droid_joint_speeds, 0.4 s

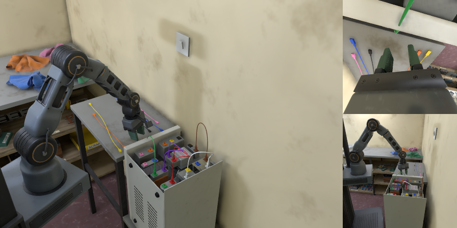R joints 10 28 114 -11 32 86, 486 -95 65, 9 -12 -99, -99 -5 -9, 38. Torso joints 533. Camera -425 -899 968, 69 47 -55, 57 -82 1

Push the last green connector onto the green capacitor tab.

[0.04, -0.02, 0.11, -0.16, -0.26, 0.25, 0.81, 0.000]
